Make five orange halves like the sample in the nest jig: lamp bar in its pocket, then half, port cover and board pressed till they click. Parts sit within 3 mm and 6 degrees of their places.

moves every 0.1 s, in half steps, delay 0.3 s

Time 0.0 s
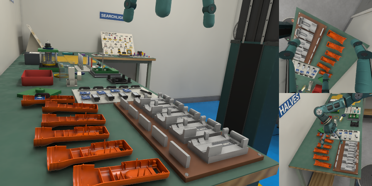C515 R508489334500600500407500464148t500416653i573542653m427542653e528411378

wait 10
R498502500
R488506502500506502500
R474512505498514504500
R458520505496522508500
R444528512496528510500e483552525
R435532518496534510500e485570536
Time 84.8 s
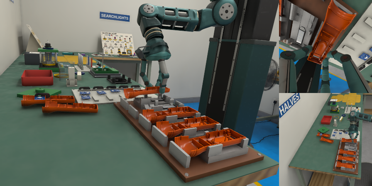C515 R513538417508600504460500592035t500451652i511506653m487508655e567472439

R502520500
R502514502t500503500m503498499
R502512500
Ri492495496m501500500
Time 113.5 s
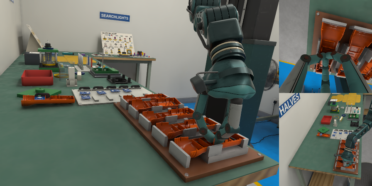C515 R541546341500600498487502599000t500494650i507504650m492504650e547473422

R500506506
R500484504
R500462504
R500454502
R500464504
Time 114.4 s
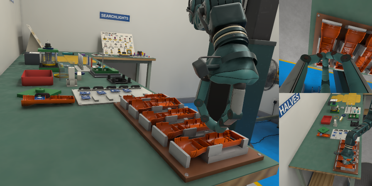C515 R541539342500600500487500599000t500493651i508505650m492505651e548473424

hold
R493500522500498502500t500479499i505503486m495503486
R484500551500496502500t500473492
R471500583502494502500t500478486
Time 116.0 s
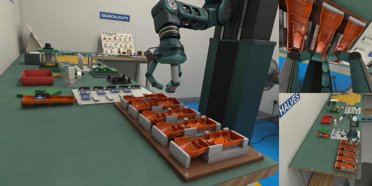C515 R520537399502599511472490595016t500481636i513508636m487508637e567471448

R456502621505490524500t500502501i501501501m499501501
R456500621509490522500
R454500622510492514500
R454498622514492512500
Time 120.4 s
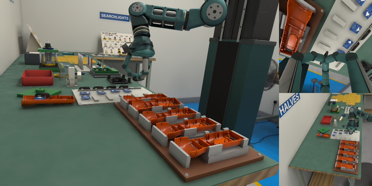C515 R497537430495600508457491590001t500488636i507504634m493504634e558474436

R499508480
R500504494
hold
R500500500498500500500
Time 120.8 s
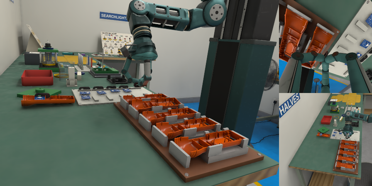C515 R499538413497600508457492590001t500488636i507504634m493504634e557474438

hold
R500504500
R500518500
R500530500
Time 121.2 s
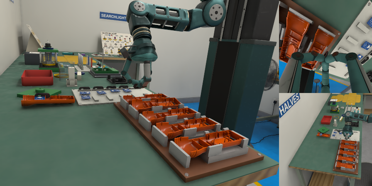C515 R499539412497600506457493590001t500488636i507504634m493504634e557474438

R500532500
R500526500
R500518500
R500512500
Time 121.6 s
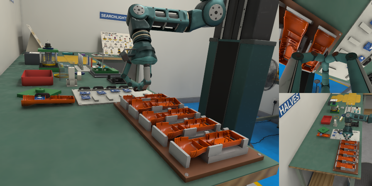C515 R499543412497600506457493590001t500488636i507504634m493504634e557474438

R500508500
hold
R500504500
hold
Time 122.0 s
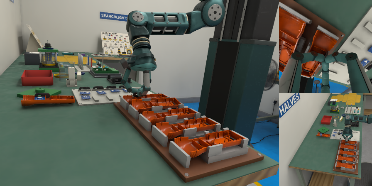C515 R499547412497600506457493590001t500488636i507504634m493504634e556474438

hold
Rt500503498i497499498m503499498
R500502500t500501500i499500500m501500500
Rt500499500i501500500m499500500
Rt500498500i502501500m498501500
Rt500497500i502501500m498501500
Ri502501500m498501500
Rt500498500i502501500m498501500
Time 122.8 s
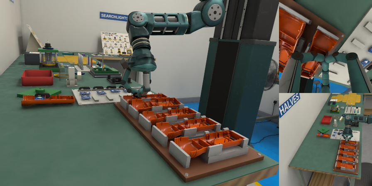C515 R499547412497600506457493590002t500488636i507504634m493504634e556474438

hold
R500488500
R500470500
R495458516t500501500i501500501m499501501
R485456544502500502500i502501501m498501501
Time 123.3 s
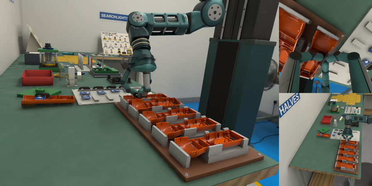C515 R499547412497600506457493590009t500485636i510506634m490506634e556474438

R474466577i502501502m498501502
R467484603502500502500i502501502
R460496617502500506500m499501501
R460498619504500512500i501501501
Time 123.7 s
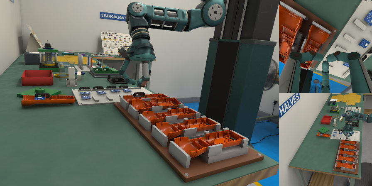C515 R497539418496600506457492590010t500485636i511506634m489506635e557474438

R462496619509500516500t500499500
R462496617513500516500
R469506595
R478524561502500498500
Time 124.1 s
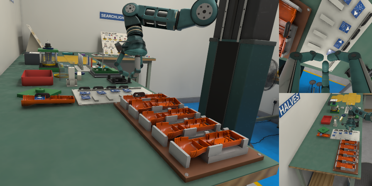C515 R489537443490599507458489590012t500485636i512507636m488507636e551474436

R487534528498500490500
R492530510496500486500
R498520502496498490500
hold
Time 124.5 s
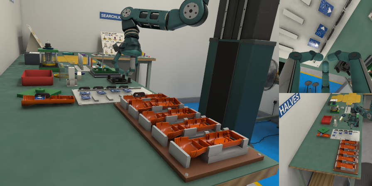C515 R483539459486598511458484590013t500485636i513507636m487507636e543474440

R502502498500500498500
hold
hold
R496522496498500498500
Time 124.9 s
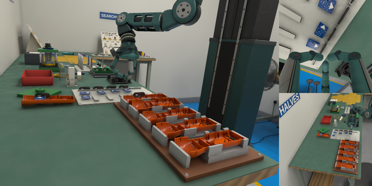C515 R483544461492599508457490590013t500485636i513507636m487507636e538473442

R494542494498500494500
R496544494498500494500
R496534496498500496500
R500524498
